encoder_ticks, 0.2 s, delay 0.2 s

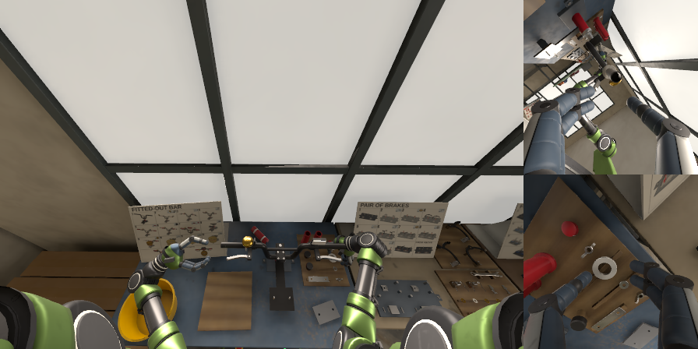R joints 31 -1 97 39 -88 101, 451 -359 833, 0 0 -100, -64 -77 0, 53, tips 0 -35 145, 12 35 147, -12 35 146. L joints 44 -11 94 114 -94 141, 391 220 1026, 17 -98 -1, 75 12 65, 45, tips 0 32 146, 12 -30 146, -12 -30 147. Torso joints 693. Base. Camera 114 0 1703, 72 1 -69, 1 -100 0
2396,2040,3147,2495,1042,3197,53,0,-35,145,12,35,147,-12,35,146,2549,1926,3119,3344,976,3650,45,0,32,146,12,-30,146,-12,-30,147,693,0,0,2048

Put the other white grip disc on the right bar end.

2376,2041,3093,2496,1097,3178,53,0,-36,145,12,35,146,-12,35,146,2549,1925,3119,3344,976,3651,45,0,32,145,12,-31,146,-12,-30,147,693,0,0,2048
